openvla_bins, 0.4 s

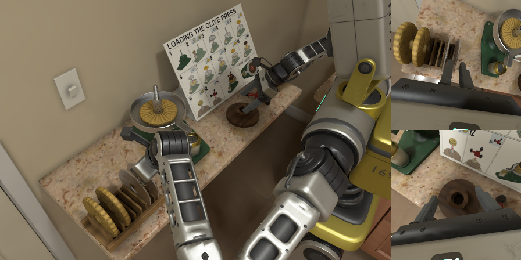R 180 -104 1160, -64 54 55, 1 -71 71, 84. L -124 94 819, -36 30 88, 62 -62 47, 16. Base. Camera 827, -1 -70 -71

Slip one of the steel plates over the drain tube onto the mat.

128 128 128 128 128 128 196 125 146 121 112 126 138 36 128 128 128
